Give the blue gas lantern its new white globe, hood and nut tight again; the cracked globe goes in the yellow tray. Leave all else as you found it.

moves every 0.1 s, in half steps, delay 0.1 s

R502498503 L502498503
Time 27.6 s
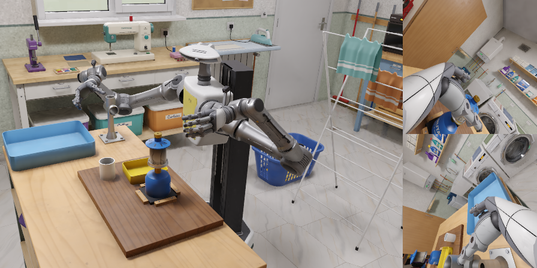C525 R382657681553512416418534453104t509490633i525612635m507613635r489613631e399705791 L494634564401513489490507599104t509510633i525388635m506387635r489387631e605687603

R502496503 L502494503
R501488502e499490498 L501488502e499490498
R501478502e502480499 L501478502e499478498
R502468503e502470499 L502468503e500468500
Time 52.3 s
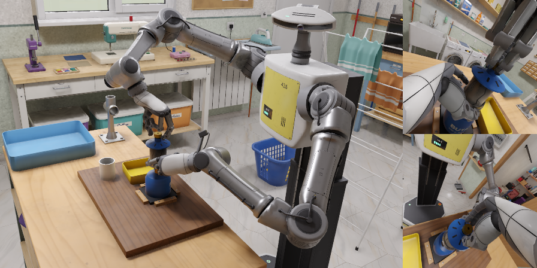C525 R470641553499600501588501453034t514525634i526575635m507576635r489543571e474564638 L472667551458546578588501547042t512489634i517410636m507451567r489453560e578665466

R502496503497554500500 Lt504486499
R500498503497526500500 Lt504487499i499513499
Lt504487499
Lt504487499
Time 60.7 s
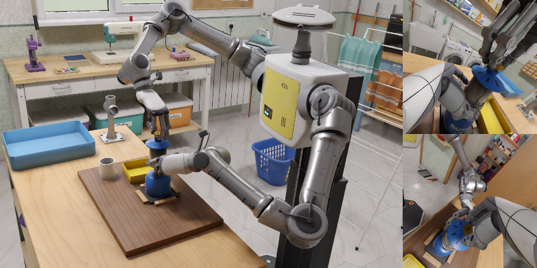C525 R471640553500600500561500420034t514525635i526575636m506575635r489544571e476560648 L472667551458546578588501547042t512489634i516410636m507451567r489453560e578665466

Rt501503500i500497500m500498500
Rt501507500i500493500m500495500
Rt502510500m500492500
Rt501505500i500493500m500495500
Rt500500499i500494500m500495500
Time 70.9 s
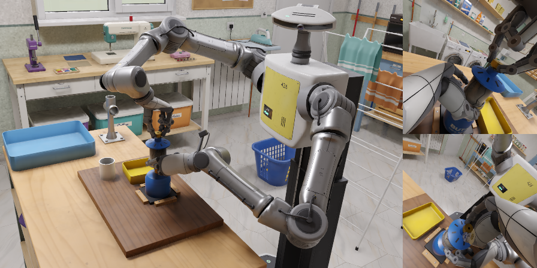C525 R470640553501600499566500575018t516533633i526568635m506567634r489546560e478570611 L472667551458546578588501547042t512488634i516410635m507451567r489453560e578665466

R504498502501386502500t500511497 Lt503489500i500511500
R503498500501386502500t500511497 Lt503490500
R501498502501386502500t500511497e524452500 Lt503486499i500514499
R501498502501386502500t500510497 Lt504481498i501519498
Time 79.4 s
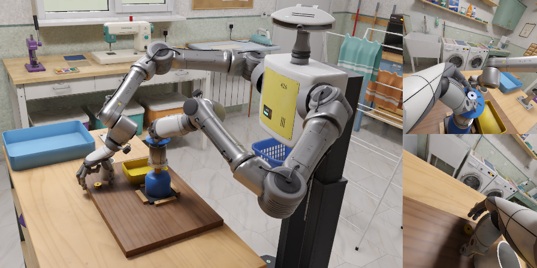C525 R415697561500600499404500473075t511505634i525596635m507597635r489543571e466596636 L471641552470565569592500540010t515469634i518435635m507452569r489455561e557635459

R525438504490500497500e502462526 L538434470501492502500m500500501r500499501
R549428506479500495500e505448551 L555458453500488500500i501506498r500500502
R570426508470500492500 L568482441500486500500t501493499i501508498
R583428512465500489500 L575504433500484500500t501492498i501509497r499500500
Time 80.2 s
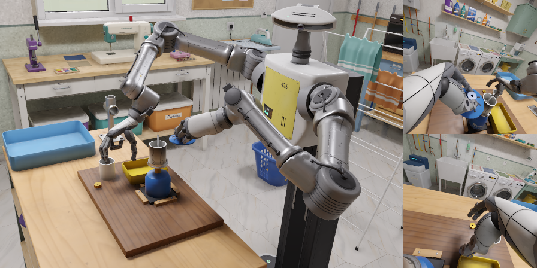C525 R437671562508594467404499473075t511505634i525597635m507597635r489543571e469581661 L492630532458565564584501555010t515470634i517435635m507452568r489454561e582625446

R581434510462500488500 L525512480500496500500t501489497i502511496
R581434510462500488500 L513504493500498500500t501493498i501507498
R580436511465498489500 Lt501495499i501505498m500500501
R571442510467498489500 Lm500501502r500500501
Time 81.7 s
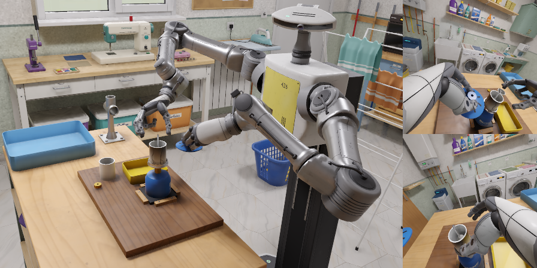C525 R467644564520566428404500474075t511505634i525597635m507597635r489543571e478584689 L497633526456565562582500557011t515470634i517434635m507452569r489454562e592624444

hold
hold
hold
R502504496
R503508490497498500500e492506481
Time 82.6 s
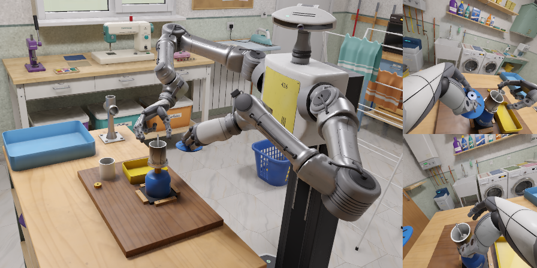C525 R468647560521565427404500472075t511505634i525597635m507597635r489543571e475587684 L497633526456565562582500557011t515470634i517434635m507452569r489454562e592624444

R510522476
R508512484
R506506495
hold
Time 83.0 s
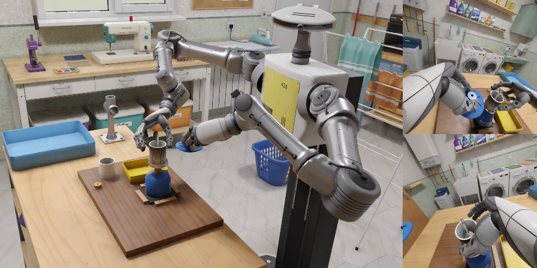C525 R469652554521566427404500472075t511505634i525597635m507597635r489543571e472592679 L497633526456565562582500557011t515470634i517434635m507452569r489454562e592624444

hold
hold
R501498502t500502500i500497500m500497500
Rt501506500i500493500m500493500
Rt501509500i500490500m500490500
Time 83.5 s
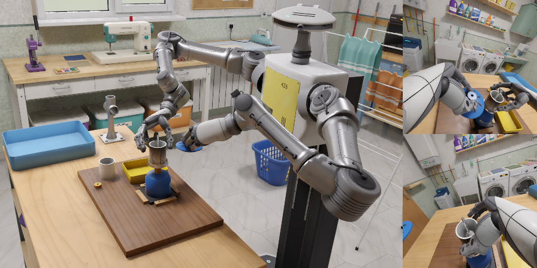C525 R470653554521566427404500473073t511506634i525595635m507596635r489543571e472593678 L497633526456565562582500557011t515470634i517434635m507452569r489454562e592624444

Rt502510500i500489500m500489500
Rt502510500i500489500m500489500
Rt500499500i500489500m500489500
Rt500503500i500501500m500500499
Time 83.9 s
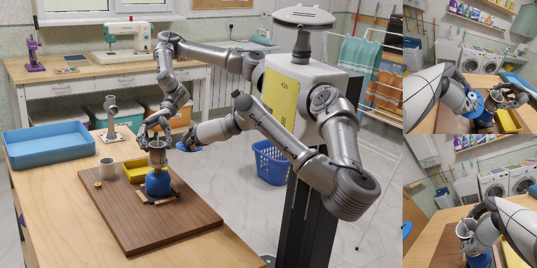C525 R470653554521566427404500473054t513514634i526583636m507584636r489543571e472593678 L497633526456565562582500557011t515470634i517434635m507452569r489454562e592624444

Rt500510499i500500499m500500499r500501497
Rt501518498i499500499m500500498r500500497
Rt501514498i499496499m500496499r500500497
R501492502t501515498i499491499m500491498r500500497
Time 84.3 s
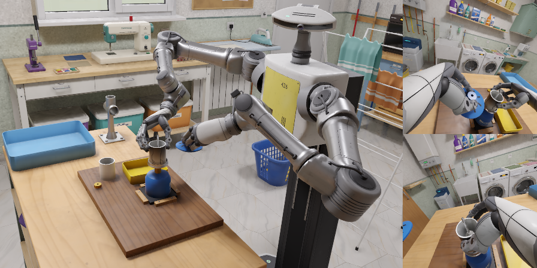C525 R470653554521566427404500473053t513516634i525585635m507585635r489543569e472593678 L497633526456565562582500557011t515470634i517434635m507452569r489454562e592624444

R501482502t501514498r500500497
R501462502t501514498r500500497
R503438500t501515498r500501497
R504418502t501515498m500492499r500501497e514434499
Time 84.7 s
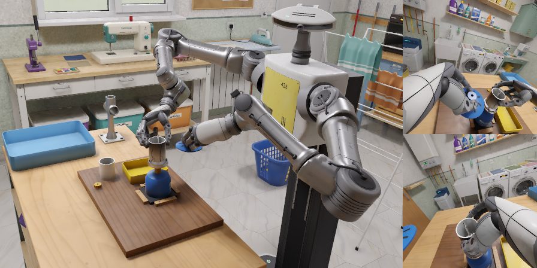C525 R469648554521565427404500473052t513516634i525583635m507584635r489543565e472590679 L497633526456565562582500557011t515470634i517434635m507452569r489454562e592624444

R502406506t501515498r500501497
R498402511500500500500t501515498r500501497
R494404519t501515498
R491424529500502500500t501515498r500501499
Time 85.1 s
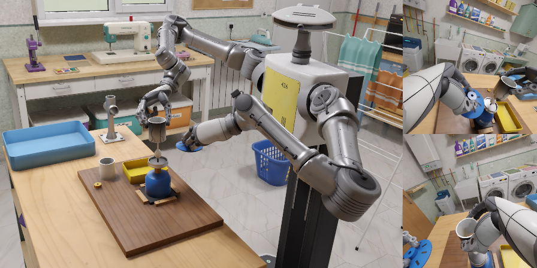C525 R469629555520566427404500473052t513516634i525583635m507584635r489545561e477576681 L498633526456565562582500557011t515470634i517434635m507452569r489454562e592624444

R486456539t501515498r500502499
R482502547500504500500t501515498
R478544555t501515498
R479574560500506500500t501515498e511536539
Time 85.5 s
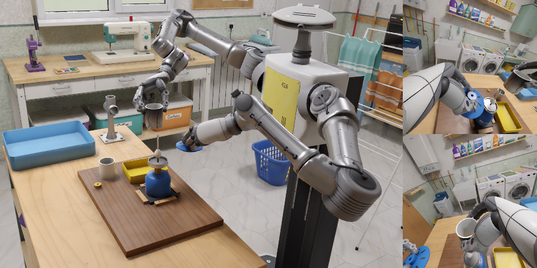C525 R466622562519566427403500475052t513516634i525583635m507584635r489547560e483571689 L498633526456565562582500557011t515470634i517434635m507452569r489454562e592624444

R481590558500506500500t501515498e507546537
R483596554500506500500t501515498e503552532
R481600553500506500500t501515498e502558530
R482602550500506500500t500515498e502562526
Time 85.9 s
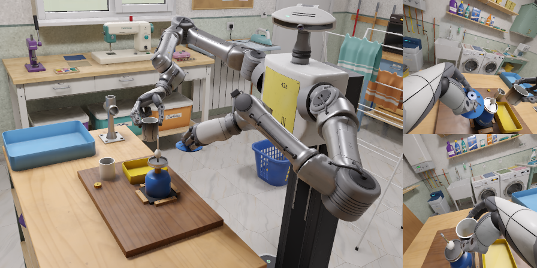C525 R461643575516566426402500479052t513516634i525583635m507584635r489547560e485580698 L497633526456565562582500557011t515470634i517434635m507452569r489454562e592624444

R484600549500506500500t500515498e503562525
R485594548t500515498
R486584542500504500500t500515498
R491564531500504500500t500515498e507562517
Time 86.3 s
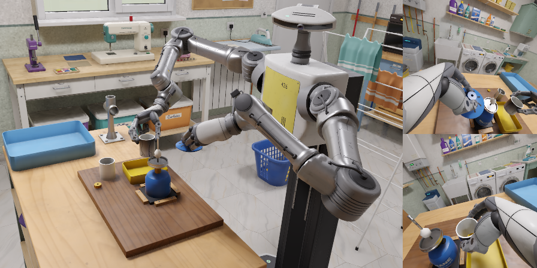C525 R457661583514565426402500482052t513515634i525583635m507584635r489547560e486592703 L497633526456565562582500557011t515470634i517434635m507452569r489454562e592624444

R495542521501504502500t500515498e507552513
R499522513t500515498
Rt500515498
R503498500t500515498
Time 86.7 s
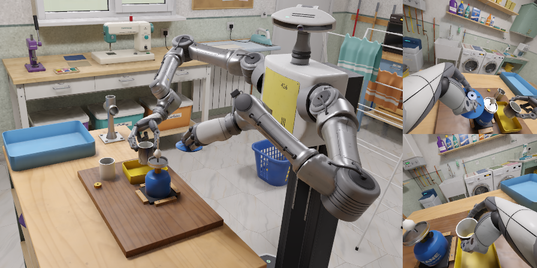C525 R455671588512566426401500484052t513515634i525583635m507584635r489547560e488602707 L497633526456565562582500557011t515470634i517434635m507452569r489454562e592624444

Rt500515498
Rt500515498
R500504500t500515498
R502512499501500502500t500515498
R503526498504500502500t500515498e496536498
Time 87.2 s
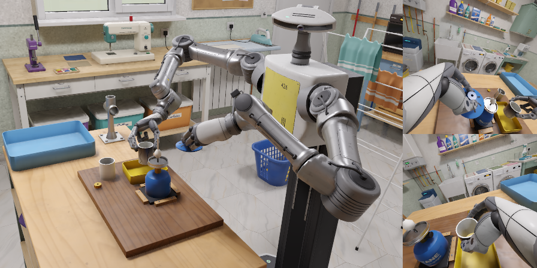C525 R455672588512566426401500484052t513515634i525583635m507584635r489547560e488602707 L497633526456565562582500557011t515470634i517434635m507452569r489454562e592624444

R503544498t500515498e501562502
R503552500t500515498e506572501
R501546502t500515498e508562504
R503534500t500515498e507548503
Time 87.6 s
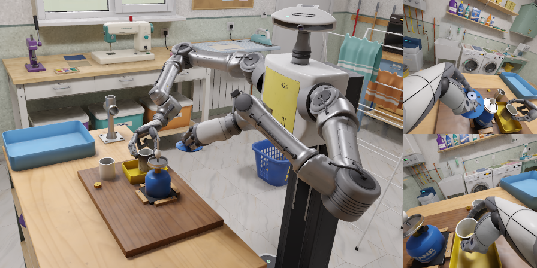C525 R455680588512567427401499484052t513515634i525583635m507584635r489547560e488612707 L497633526456565562582500557011t515470634i517434635m507452569r489454562e592624444

R503520500t500515498e506534501
R503510500t500515498
Rt500515498
Rt500515498i500493499
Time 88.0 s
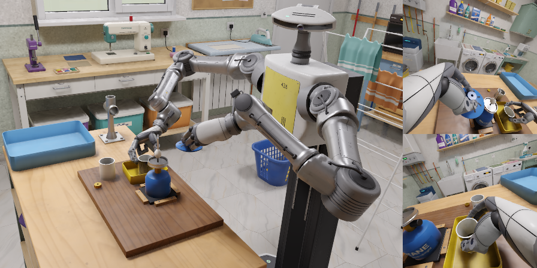C525 R455685588512567427401499484052t513515634i525583635m507584635r489547560e489619708 L497633526456565562582500557011t515470634i517434635m507452569r489454562e592624444

Rt500515498
Rt500515498
Rt500508499i499496500m500496499
R503498500t500499500i499500500m500499500
Ri500501500m500501500e502510499
Ri500501500
Rt500500499i500501500m500501500
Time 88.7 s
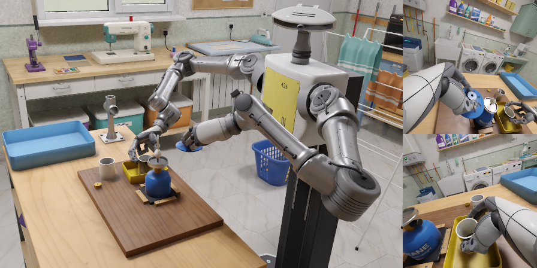C525 R455685588511567427401499484055t513513634i526584635m507585636r489547560e490620708 L497633526456565562582500557011t515470634i517434635m507452569r489454562e592624444

Rt500499500i500501500m500501500
R502494503t499496500i500505500m500506500r500500501
R500490510t499493500i500509500m500509500r500498505
R496478522498502501500t499492500i500510500m500510500r500499505
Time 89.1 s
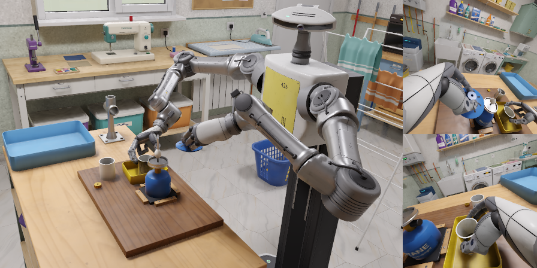C525 R455685588511567427401499484058t512512634i526586635m507587636r489547560e490620709 L497633526456565562582500557011t515470634i517434635m507452569r489454562e592624444

R491464536498504501500t499495500i500507500r500499506
R479452535498510501500r500499506
R456446522497520500500
R442454505497530500500r500498504
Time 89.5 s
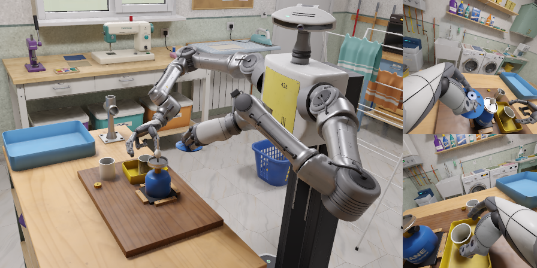C525 R453679594508567426401499488075t511505634i526596635m507597636r489545567e493614713 L497633526456565562582500557011t515470634i517434635m507452569r489454562e592624444

R432470495497534500500
R430492489496536501500
R432508488496536501500
R439518490496534501500
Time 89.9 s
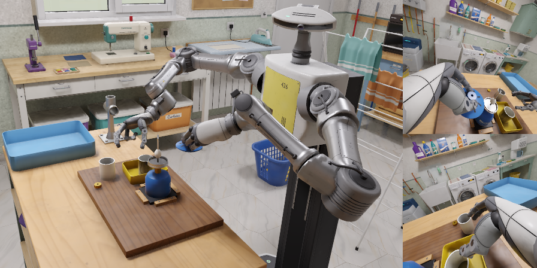C525 R440672594494565424400499507076t511505634i526596635m507597636r489543571e491617710 L497633526456565562582500557011t515470634i517434635m507452569r489454562e592624444

R449522490496530501500
R463522493497524502500
R476516495498516501500
R488508497498510501500
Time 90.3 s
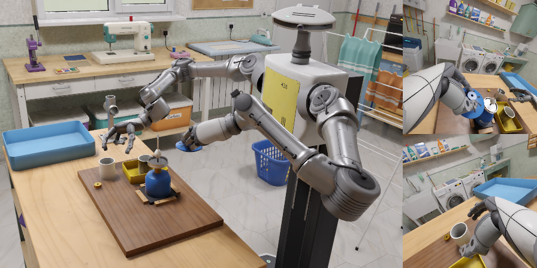C525 R426676592477563426405500530076t511505634i526596635m507597636r489543571e487627703 L497633526456565562582500557011t515470634i517434635m507452569r489454562e592624444

R494502499
hold
hold
hold
R499504496
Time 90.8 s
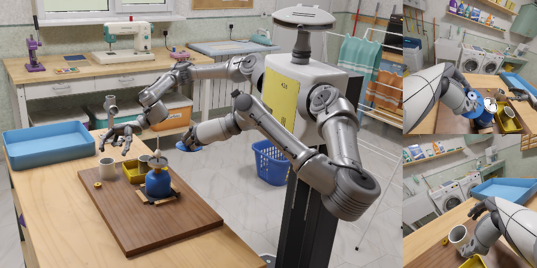C525 R424678591473562426406500534076t511505634i526596635m507597636r489543571e487629701 L497633526456565562582500557011t515470634i517434635m507452569r489454562e592624444

R495508489502498499500
R491516477
R488522469
R490528465
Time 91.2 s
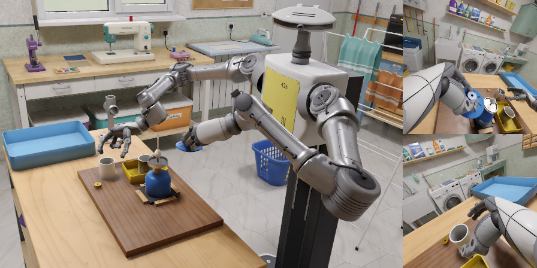C525 R423680589474563427406500533076t511505634i526596635m507597636r489543571e485631699 L497633526456565562582500557011t515470634i517434635m507452569r489454562e592624444

R489528468
R494522475
R497512482
R500504493
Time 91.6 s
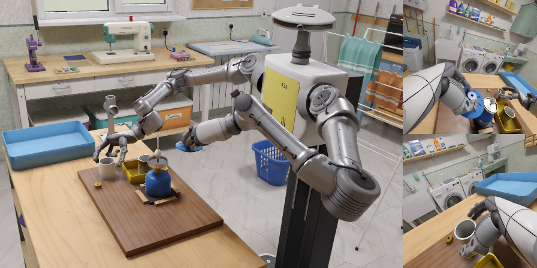C525 R420686582474563427406500533076t511505634i526596635m507597636r489543571e483637692 L497633526456565562582500557011t515470634i517434635m507452569r489454562e592624444

hold
hold
Rt500503500i500498500m500498500
R501498502t501506500i500495500m500495500
Rt501509500i500491500m500492500
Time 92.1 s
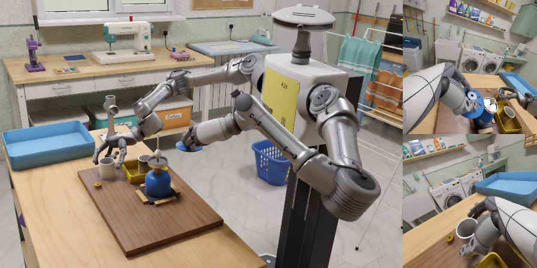C525 R420686581474563427406500533074t511506634i526595635m507596636r489543571e483637691 L497633526456565562582500557011t515470634i517434635m507452569r489454562e592624444

Rt502511500i500490500m500490500
Rt502511501i500489500m500489500
Rt500499500i500489500m500489500
Rt500501500i500499500m500499499
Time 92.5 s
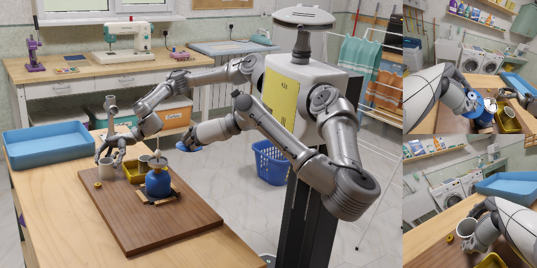C525 R420686581474563427406500533054t513515634i526585636m507585636r489543571e483637691 L497633526456565562582500557011t515470634i517434635m507452569r489454562e592624444

Rt500508499i499500500m499499499r500500498
Rt501517498i499500499m499499498r500500497
Rt501516498i499496499m500496499r500500497
R503496500t501515498i499492499m500492499r500500497
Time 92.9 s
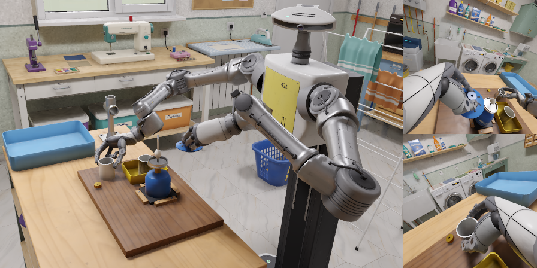C525 R420686581474563427406500533053t513516634i525585636m507586635r489543569e483637691 L497633526456565562582500557011t515470634i517434635m507452569r489454562e592624444

R503488500t501514498i499491499r500500497
R503474500t500514498r500500497
R508452497500498500500t500514498m500492498r500501497
R517430493500494500500t500514498i500492499r500501497
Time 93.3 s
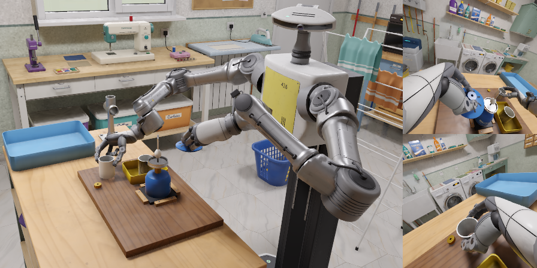C525 R420683581474563427406500533052t513517634i525584635m507585636r489543565e483636691 L497633526456565562582500557011t515470634i517434635m507452569r489454562e592624444

R534414483500490500500t500514498r500501497
R547408476500484500500t500514498r500501497
R555406470500482500500t500515498
R555404470500480500500t500515498r500501498
